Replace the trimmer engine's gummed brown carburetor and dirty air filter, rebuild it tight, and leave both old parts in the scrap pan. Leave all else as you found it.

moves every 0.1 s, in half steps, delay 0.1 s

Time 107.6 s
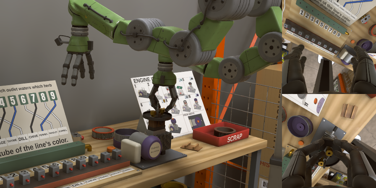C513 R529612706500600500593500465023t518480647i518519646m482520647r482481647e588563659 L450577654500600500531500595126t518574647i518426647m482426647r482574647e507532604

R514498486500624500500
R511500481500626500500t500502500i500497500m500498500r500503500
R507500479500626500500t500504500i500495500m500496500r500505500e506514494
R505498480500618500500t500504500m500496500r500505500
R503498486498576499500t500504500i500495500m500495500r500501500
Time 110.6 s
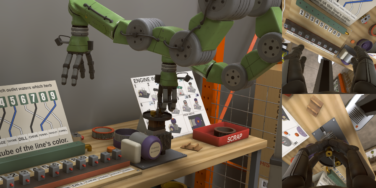C513 R532612704500600500541500409007t518488647i518511646m482516647r482484647e590567657 L450577655500600500531500595126t518574647i518426647m482426647r482574647e507532604

R490498511500374500500t500499500m500494499r500507499
R487498508502374501500t500497499i500504500m500497498r500505498
R483500505502374501500t500493499i500508500m500502498r500500497e489474507
R484500503500384500500t500494500i500507500r500499497
R492498499499424502500m500502499
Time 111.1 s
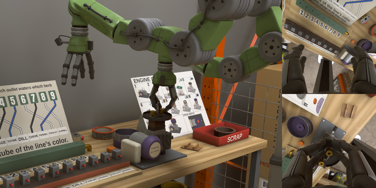C513 R528612707501600500600499494020t518482646i518518646m482518646r482483646e587561659 L450577655500600500531500595126t518574647i518426647m482426647r482574647e507532604

R499496497501478503500r500499499
R510496497502544501500t500499500m500501500r500499500
R517498495500594500500
R520500492500620500500r500499501
R517500489500626500500r500499501
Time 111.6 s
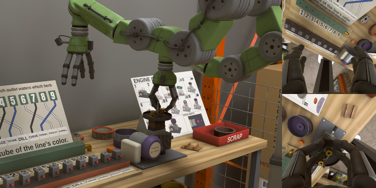C513 R529612706500600500594500465023t518480646i518520646m482519646r482482646e588562659 L450577654500600500531500595126t518574647i518426647m482426647r482574647e507532604

R514498486500626500500
R512498483500626500500t500502500i500498500m500498500r500502500
R507498479500626500500t500505500i500495500m500496500r500504500
R503500480499618497500r500504500
R503500486498576499500t500505500i500495500m500496500r500499500
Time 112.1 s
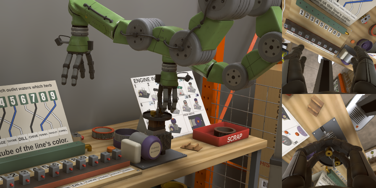C513 R532612702500600500500500400016t518484646i518516646m482517646r482482647e591569656 L450577654500600500531500595126t518574647i518426647m482426647r482574647e507532604

R502500494500522500500t500501499i500498499m500498499r500503499
R501498504500456500500t500504498i500493497m500492497r500509497
R500498513500406500500t500508496i500487494m500486494r500517494
R496498516500380500500t500511495i500484493m500482492r500521491
R493498514500374500500t500508497i500489495m500482492
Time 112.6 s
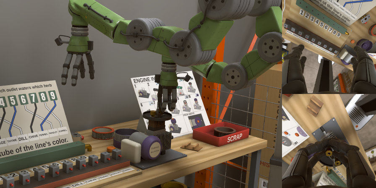C513 R532612704500600500530500405000t518492644i518506643m482515646r482484646e591568657 L450577654500600500531500595126t518574647i518426647m482426647r482574647e507532604

R489498513500374500500t500502499i500497499m500486495r500515494
R488498510502372501500t500498501i500502501m500491497r500510497
R485498505502374501500t500496501i500505502m500494498r500506498
R484498503502382501500t500492502i500510503m500499499r500501499
R489498500499424502500t500490502i500513503m500503500r500497500
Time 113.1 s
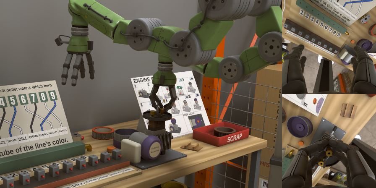C513 R528612706501600500599499484002t518490644i518507643m482516646r482484646e588563659 L450577654500600500531500595126t518574647i518426647m482426647r482574647e507532604

R498498499499468502500t500492502i500510503m500503501
Rm500503501r500497501
hold
Ri500501500m500501500
hold
R501500498m500499500
R501502498
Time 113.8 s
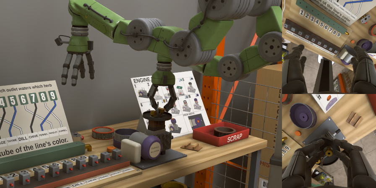C513 R527612707500600500600500508023t518480646i518519647m482520647r482480647e587561659 L450577654500600500531500595126t518574647i518426647m482426647r482574647e507532604

hold
hold
hold
hold
R503498499500508500500
R510498497500550500500r500499500
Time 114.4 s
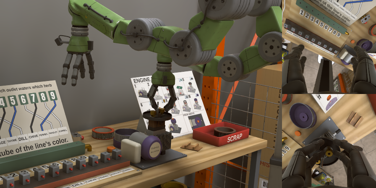C513 R527612707500600499600500508023t518480646i518519647m482519647r482481647e587561659 L450577654500600500531500595126t518574647i518426647m482426647r482574647e507532604

R516498497501596498500
R520500492501620498500
R517498489500626500500e510516491
R514498484500626500500e510512491
R513498481501626498500t500502500i500497500m500497500r500503500
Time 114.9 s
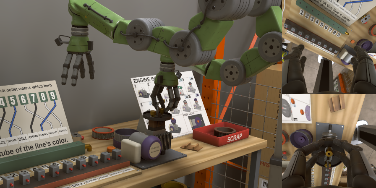C513 R531612706499600500569500428023t518480646i518519647m482519647r482480647e589565658 L450577655500600500531500595126t518574647i518426647m482426647r482574647e507532604

R507500479501626498500t500505500i500495500m500495500r500505500
R503498480500618500500m500494500r500505500
R502500488500576500500t500505500i500495500r500502500
R502500494500522500500t500501499i500497499m500495498r500504498
R501500504500456500500t500504498i500492497m500489496r500511496
